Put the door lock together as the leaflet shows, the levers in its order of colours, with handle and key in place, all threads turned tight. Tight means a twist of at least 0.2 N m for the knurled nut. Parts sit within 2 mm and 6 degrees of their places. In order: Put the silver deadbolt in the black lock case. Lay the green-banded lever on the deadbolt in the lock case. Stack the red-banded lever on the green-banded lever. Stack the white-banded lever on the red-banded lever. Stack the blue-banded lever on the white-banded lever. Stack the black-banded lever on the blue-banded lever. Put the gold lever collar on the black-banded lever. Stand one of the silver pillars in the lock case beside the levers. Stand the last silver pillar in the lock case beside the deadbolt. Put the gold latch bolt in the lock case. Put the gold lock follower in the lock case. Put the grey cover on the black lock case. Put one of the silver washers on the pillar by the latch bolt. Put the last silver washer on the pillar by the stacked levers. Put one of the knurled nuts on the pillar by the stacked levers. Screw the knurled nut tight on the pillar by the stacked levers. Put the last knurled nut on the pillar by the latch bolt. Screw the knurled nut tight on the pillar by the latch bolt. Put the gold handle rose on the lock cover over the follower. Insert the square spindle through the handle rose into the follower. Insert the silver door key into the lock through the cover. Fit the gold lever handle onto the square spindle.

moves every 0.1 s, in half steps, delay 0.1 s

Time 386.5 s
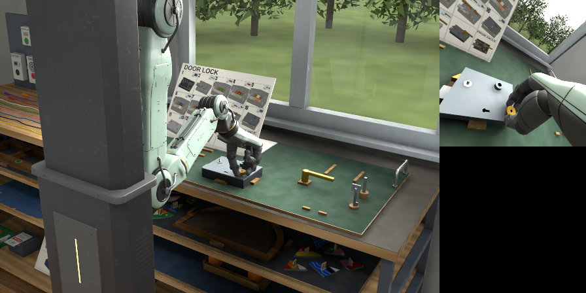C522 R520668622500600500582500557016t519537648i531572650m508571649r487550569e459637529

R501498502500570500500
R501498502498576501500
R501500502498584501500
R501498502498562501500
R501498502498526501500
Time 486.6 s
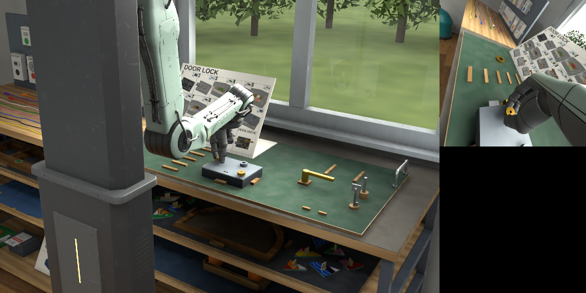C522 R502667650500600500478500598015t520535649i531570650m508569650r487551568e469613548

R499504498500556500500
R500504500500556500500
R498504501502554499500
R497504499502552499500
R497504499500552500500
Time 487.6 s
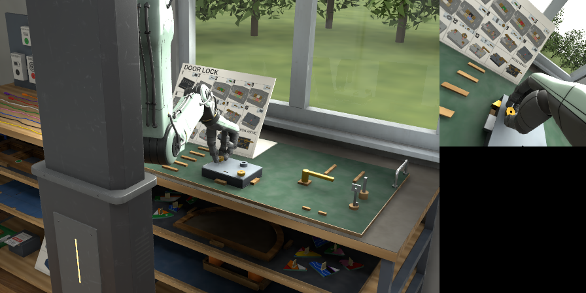C522 R503667650500600501569499572015t518536649i531569650m508570650r487551568e464614541

R496502502499566498500t505519494i498491496m499491495
R496504502499570498500
R496504502498574501500
R497502504499580503500
R499502503500586500500
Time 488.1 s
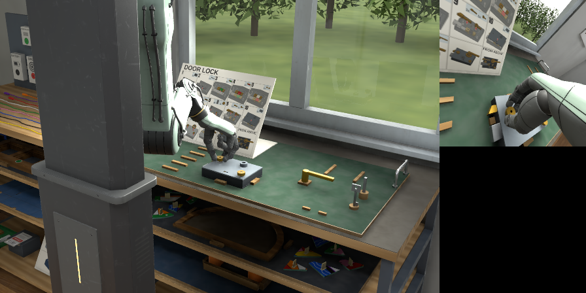C522 R503667649501600501598499520015t518537649i530570650m508570650r487551568e464613555

R499502503500588500500
R497502504498586501500
R497500504498560501500
R500500504498524501500
hold
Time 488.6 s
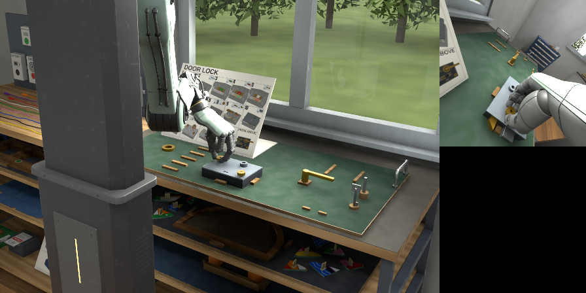C522 R502667649501600500582500443015t519537648i530571650m508571650r487551568e466606577

R499500503t505517495i498489496m500490496
Rt504515496i499490497m500491497
Rt501506499i499496499m500496499
Rt499500500i499500500m499500500
R500502504500498500500t499500500i499501500m500501500
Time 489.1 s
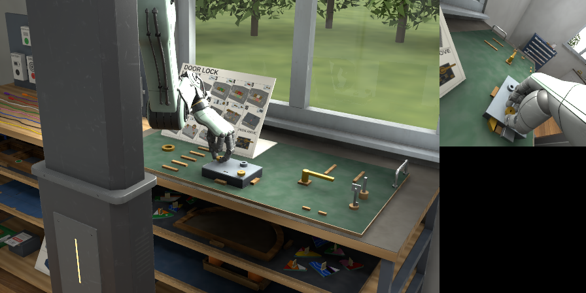C522 R502667649500600500581499441015t519537649i531571650m508571650r487551568e467606578

R499502503500496500500t500499500
R499502503500490500500i500501500m500501500
R499502503500484500500t501498499i500502499m500502499
R499502503501460502500t501494499i500507499m500508499r500499502
R501502502501430502500t500495500i500509500m501510500r500499506
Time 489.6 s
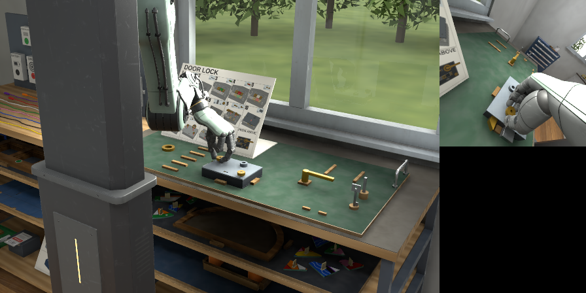C522 R502667649501600499584499446019t519535649i530573650m507573650r487551568e466606577

R500500500502416499500t500498501i500506501m501509500r500497508
R499500498502414499500m501503500r500498508
R500500496502418499500i500499500m500499500r500499506
R501500497502424499500
R500500500502430499500r500500502
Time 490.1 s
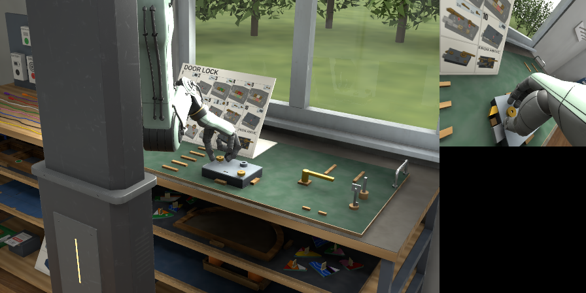C522 R502667650500600499599500511032t519531649i530581650m508583650r487548577e464613554

R500500500501434502500m500499500
R502500499501440502500
R502500499503444501500
R499502498502446499500
R500502500502448499500
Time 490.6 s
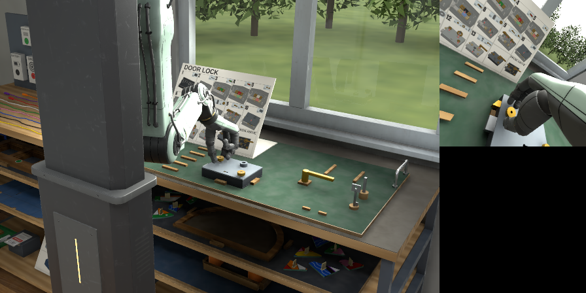C522 R502667650500600500569500572030t519531649i530581650m508581650r487548579e464614541

R500500500501448502500
R500500500501448502500
R502500499500448500500
R502500499500448500500
R500500500500446500500
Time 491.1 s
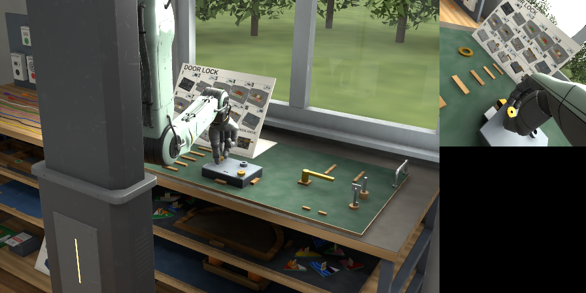C522 R502667650500600500526500597030t519531649i530581650m508581650r487548579e464614540

R500500500500446500500
R502500499498444501500
R502502499498438501500
R501500502500434500500
R500500500498428501500
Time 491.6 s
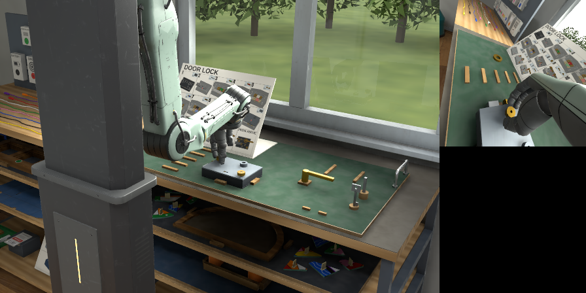C522 R502667649500600500472500596030t519531649i530581650m508581650r487548579e470613549

R500500500498420501500
R500500500498416501500
R502500499498412501500
R502500499498414501500
R500498500498446501500
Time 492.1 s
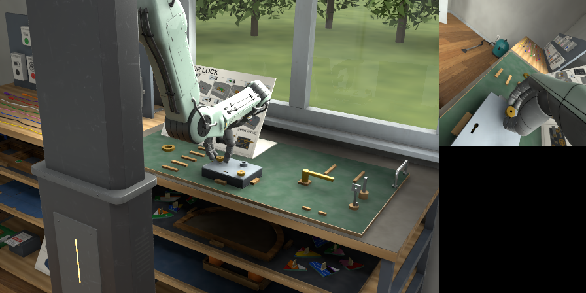C522 R502667650500600501414499550030t519531649i530581650m508581650r487548579e483608567

R498498501497480499500
R499500498497496499500
hold
Rt500503500i500498500m500499500
R501502502500502500500t500506500i500495500m500495500
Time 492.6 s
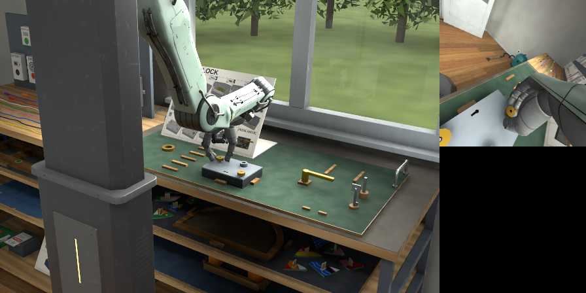C522 R502667650500600500404500527030t519531649i530581650m508581650r487548579e487604574

R500502500500504500500t500506500
R499500498500504500500t500506500i500495500m500495500
R497500499500508500500t500500499i500495500m500495500
R498500501500516500500i500495500m500495500
R498500501500528500500i500494500m500495500
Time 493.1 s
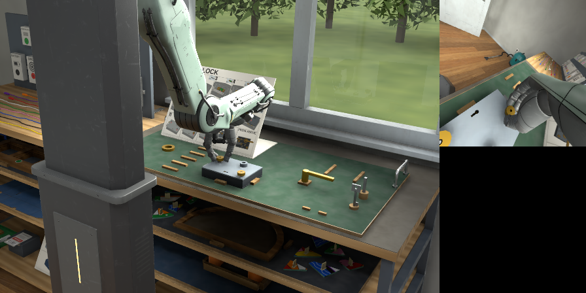C522 R502667650500600500405500531020t519535650i530574650m508575650r487548579e486605573

R500500500500554500500i500500499m500495500
R502500499500578500500m500495500
R502500499500584500500t501507499i499496499m500498499
R499500498502582499500t502514497i499491498m500496497r500500497
R499500498502576499500t502519495i498488497m499493495r500500496
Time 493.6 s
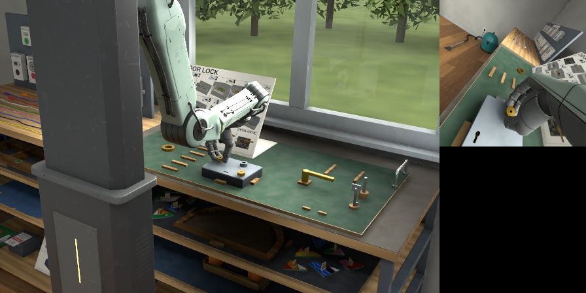C522 R502667650499600499435500576018t519534649i531573650m508570651r487548579e478611559

R500500500502570499500t503518495m499492496
R500500500501564497500t504518495m499491496r500500497
R500500500501560497500m500492497r500500497
R500500500502558499500r500500497
R500500500500554500500r500501497
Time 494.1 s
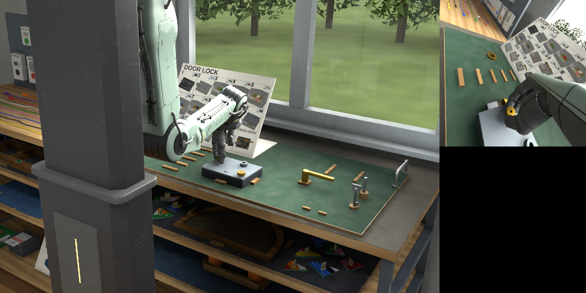C522 R502667650500600500495500600015t518536648i531571650m508570649r487548574e467614545

R498500501499552498500r500501497
R498500501499552498500
R497500499501552497500r500501497
R497500499501552497500
R498500501500550500500
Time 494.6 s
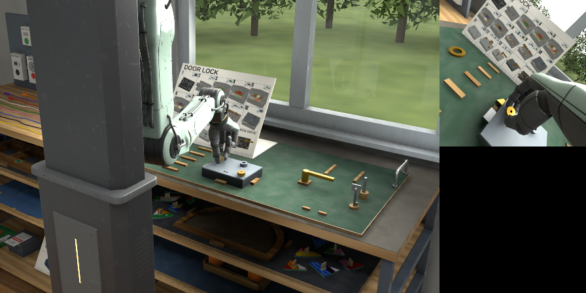C522 R503667649500600501545500589016t518536648i531571650m508570650r487550570e463614539

R498500501498552501500t505518495r500502499
R496500502497556499500
R496500502499558498500
R496500502499560498500
R496500502498566501500
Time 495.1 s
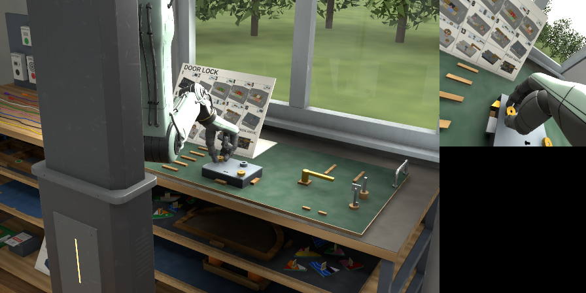C522 R503667649500600501583499556016t518536648i531571650m508570650r487552568e464614544

R497500504498570501500
R496500505497576499500
R496500505497580499500
R497500504498584501500
R497500504498588501500
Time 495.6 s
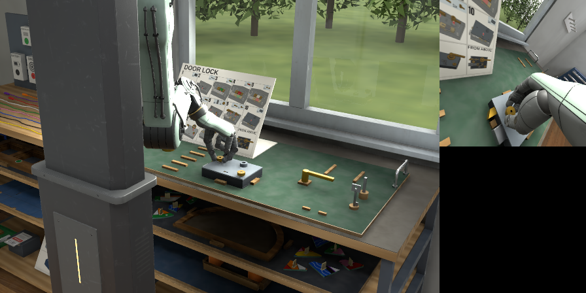C522 R503668649501600501599500490015t518536648i531571650m508570650r487552568e465611562

R498498505498578501500
R498498505498544501500
hold
hold
Rt504516496
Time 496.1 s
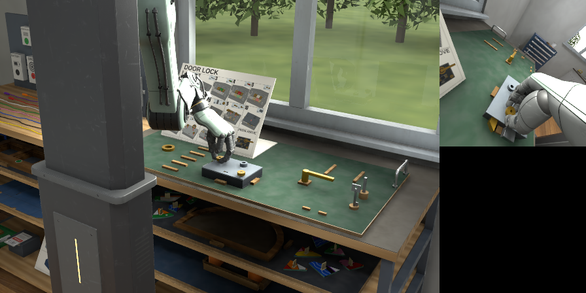C522 R502668649501600500581500441015t518536648i531571650m508570650r487552568e467606578

R498500505498498501500t502507499i499495499m500496499
R498500505498496501500t499500500i500501500m500501500
R498498505500494500500t500499500
R498500505500490500500
R499500503500480500500t500499500i500500499m500500499
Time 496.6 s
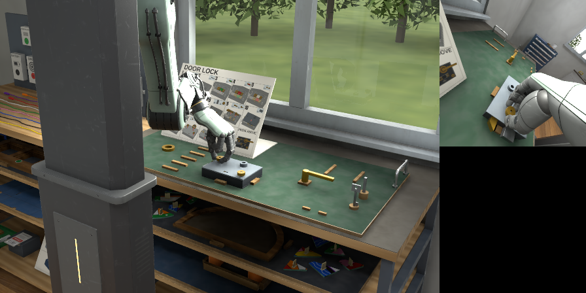C522 R502667649501600500582499443019t518535649i531574651m508572650r487552568e466606578

R499500503501452502500t500498500i500501500m500501500
R499500503498424501500t501495500i500506500m500506500r500499502
R498500501500414500500t501495500i499509500m500510500r500498506
R500500500502416499500t501497500i500506500m500509499r500497508
R502500499502420499500t501500500m500505499r500498508
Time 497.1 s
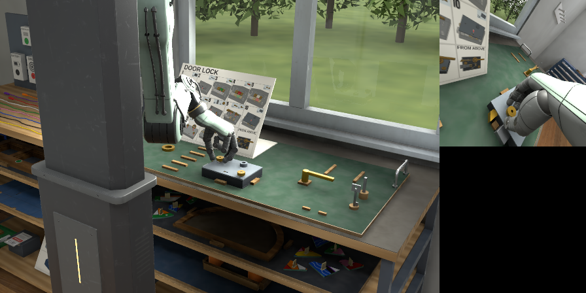C522 R502667650500600500600500491028t519531649i531579650m508578650r487551570e465611563

R502500499500426500500i500499500m500499500r500499506
R499500498500430500500
R499502498502436499500t500501500
R500502500503442501500r500500501
R502502499501446502500
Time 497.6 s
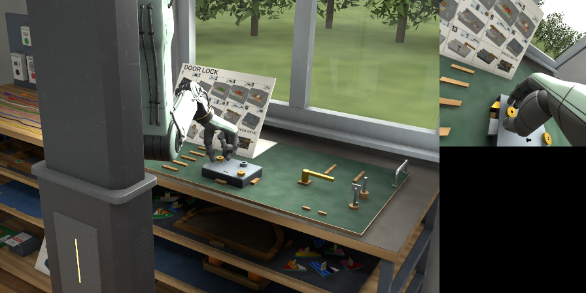C522 R502667650501600500582499557031t519531649i531581650m508581650r487549579e464614544

R502500499501448502500
R500500500500448500500
R500502500500448500500
R500502500501448502500
R500500500501448502500
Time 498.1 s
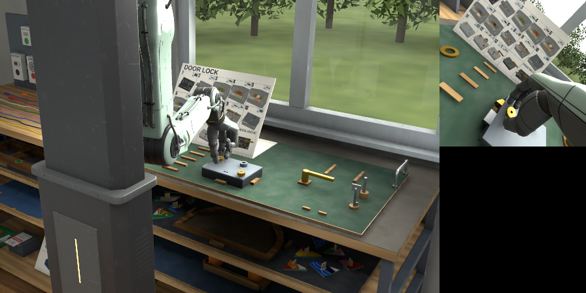C522 R502667650500600500544500590030t519532649i530580650m508581650r487549580e464614540

R502500499500448500500
R502500499500446500500
R500500500500446500500
R500500500500444500500
R500502500498438501500
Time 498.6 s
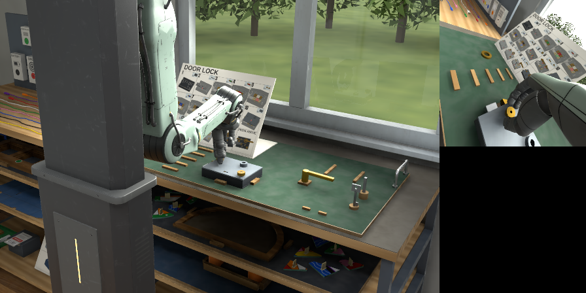C522 R502667650500600501494499600030t519532649i530580650m508581650r487549580e467614544

R502500499498434501500
R502500499498428501500
R500500500498420501500
R501500502498414501500
R503500501498410501500
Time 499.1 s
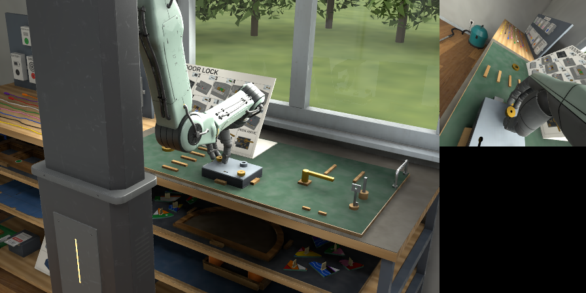C522 R502667649500600501440500580030t519532649i530580650m508581650r487549580e477611559

R500500500498416501500
R500498500498448501500
hold
hold
hold
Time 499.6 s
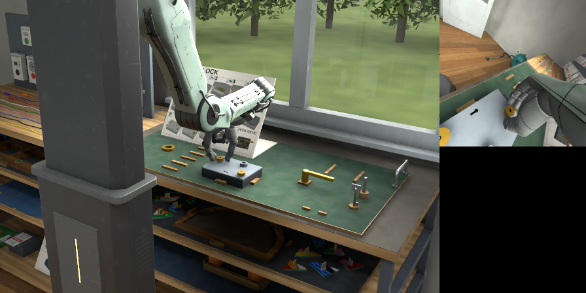C522 R503667650499600501404499527030t519532649i530580650m508581650r487549580e487604574

hold
hold
R500502500
R500502500
R500502500
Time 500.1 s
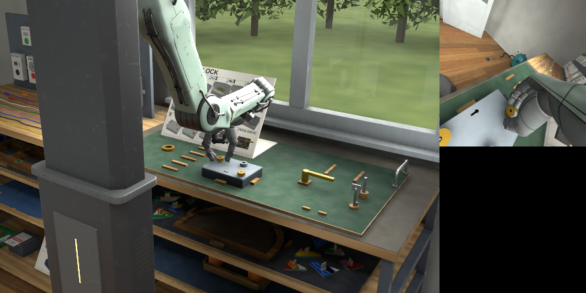C522 R502667650499600500404499528030t519532649i530580650m508581650r487549580e487604574

hold
hold
Rt500502500i500497500m500498500
R500500500500502500500t500505500i500494500m500495500
R500500500500504500500i500494500m500495500
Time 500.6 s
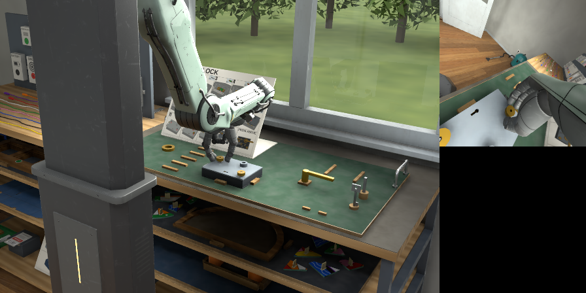C522 R502668650499600500404499528030t519532649i530580650m508581650r487549580e487604574

R499500498500508500500t500504500i500494500m500495500
R499500498500516500500t500499500m500495500
R500500500500528500500i500499499m500495500
R500500500500554500500m500494500
R500502500500578500500m500494500
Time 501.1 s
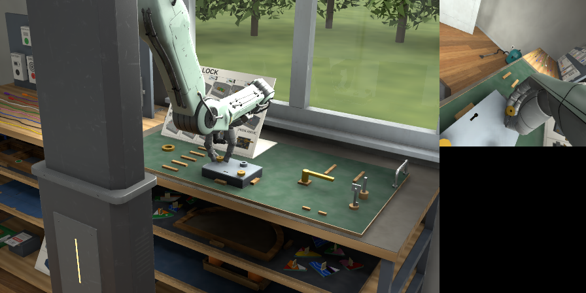C522 R502668650499600500409499540020t519534649i531574651m508572650r487549580e485606571

R499500498502584499500t501501500m500499500
R501500497502582499500t501509498i500497499m500498498r500500499
R499500498500576500500t502516496i499494498m500495496r500500496
R500500500502570499500t502519495i499491498m499491496
R498500501501566497500m499491496r500500496
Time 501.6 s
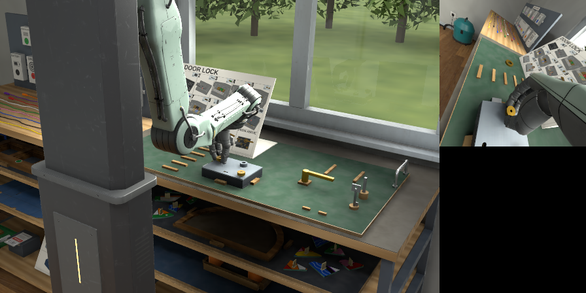C522 R503668650499600500460500592017t518536648i531573649m508570650r487549578e473613552

R498498501501562497500r500500497
R498498501502556499500t503517495r500500497
R498500501502554499500r500500497
R498500501500554500500t504517495r500501497
R499498503499552498500
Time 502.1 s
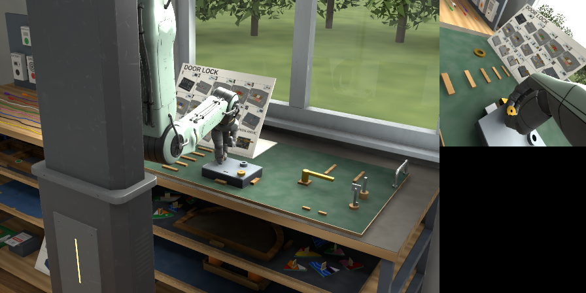C522 R503668649499600500511500599015t518536648i531572650m508569650r487549573e465614542

R499498503501550497500r500501497
R497498504501552497500
R497498504500552500500
R499498503500552500500r500501498
R497498504499556498500
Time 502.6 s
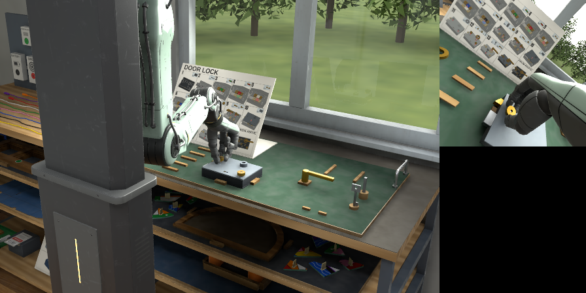C522 R503668649500600500561500579015t518536648i531572650m507569650r487550569e463614540

R497498504499558498500
R498498505500560500500
R498498505500566500500
R498498505499570498500
R498498505497576499500
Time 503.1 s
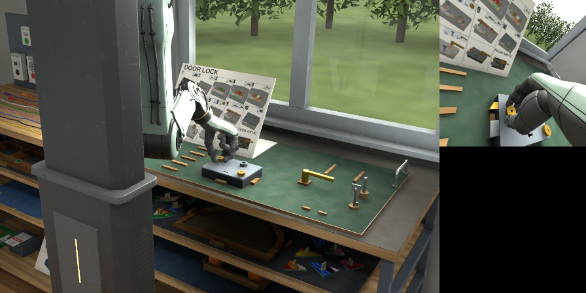C522 R503668649500600501594500533015t518537648i531572650m507569650r487551567e464614549

R498498505498582501500
R498498505498584501500
R499498507498586501500
R501498506498578501500
R501496506497546499500
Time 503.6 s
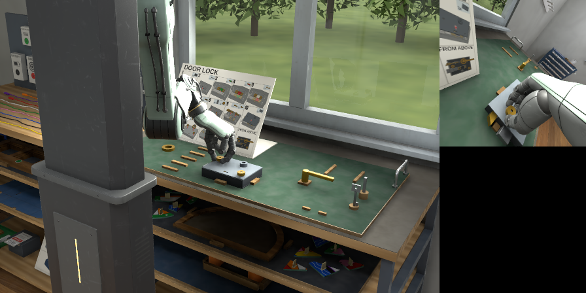C522 R502668649500600501591500458015t518537648i531572650m507570650r487551567e466608572

Rt505516495i498492497r500501500
hold
hold
Rt503510497i499495498m500494497
R501498506501498502500t500503500i500499500m500499500
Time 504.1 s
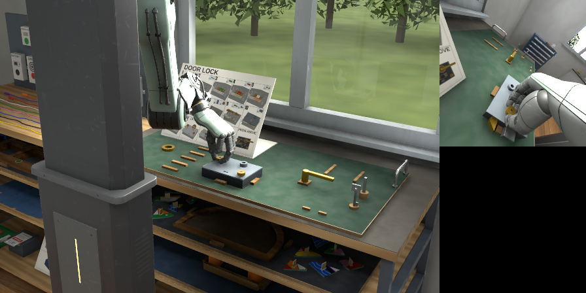C522 R502668649501600499581499441015t519537648i531572650m507570650r487552567e467606579

R500498504501496502500t499500500i500501500m500501500
R500498504500494500500t500499500
R500498504500490500500m500501500
R500498504500480500500t500499500i500501500
R500500504500452500500t500496500i500504500m500503500
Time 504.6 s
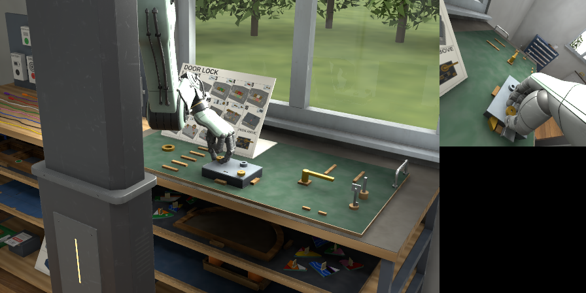C522 R502668649500600500583500445019t518535648i531574650m507572650r487552567e466606577

R501500502502424499500t501494500i500507500m500509499r500498504
R500500500502414499500t501496500m501510498r500497508
R499498498500416500500t501499500m501508499r500497509
R499500498500420500500t501501500m501502500r500499507
R500502500502426499500m500498501r500500505
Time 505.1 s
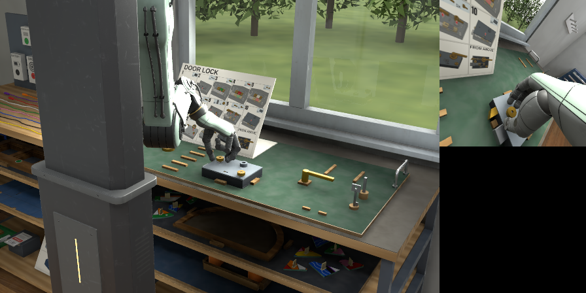C522 R502668650500600500600500499032t518530648i531580650m508582649r487549573e465612558

R502502499503430501500r500500503
R502500499501436502500
R499500498502442499500
R500500500502446499500
R500502500501448502500
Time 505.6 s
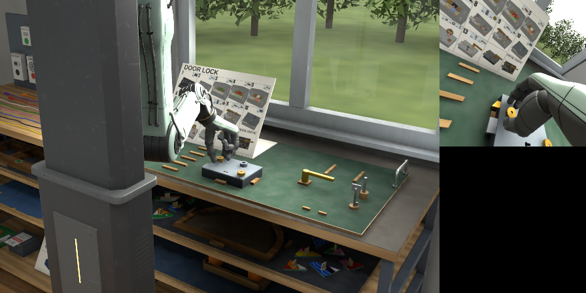C522 R502667650500600500579500561031t519531648i531581650m508581650r487548579e464614543

R500502500501448502500
R502502499500448500500
R502500499500448500500
R500500500501448502500
R500500500501448502500
